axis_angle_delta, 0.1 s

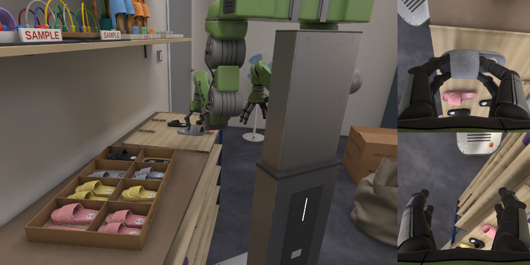R 356 -157 163, 0 0 -100, 0 100 0, 126, tips 18 -74 147, 18 74 147, -18 74 147, -18 -74 147. L 484 125 114, 6 8 -99, 54 84 11, 51, tips 18 33 146, 18 -33 146, -18 -33 146, -18 33 147. Base. Camera -698 635 575, 85 -38 -36, -40 -92 1

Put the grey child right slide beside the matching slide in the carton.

right position: 0.0 0.0 0.0; rotation: -0.97 -0.25 -0.03 0.1
left position: -1.2 4.2 0.4; rotation: 0.02 0.03 1.00 16.1; gripper: 3.6; thumb: 0.0 -0.1 0.0; index: 0.0 0.3 0.0; middle: 0.0 0.4 -0.1; ring: 0.0 -0.4 -0.1
base: 0.0 0.0 0.0
